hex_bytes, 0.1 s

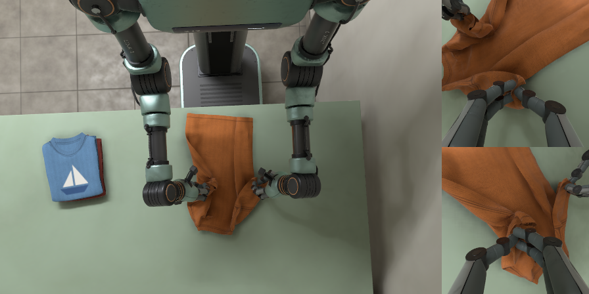R -57 1151 -61, 43 90 2, 80 -37 -48, 0, tips 0 -4 142, 12 4 145, -12 7 145. L 134 1162 -50, -41 91 -2, 53 25 81, 0, tips 0 7 144, 12 -7 146, -12 -8 146. Base. Camera 1215, 1 100 6, 100 -1 0

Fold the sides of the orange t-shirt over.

7E57EC7AF8237F0782FFF8008008008008008008008008007F57E67B47ED7E97A2FFF800800800800800800800800800800800800
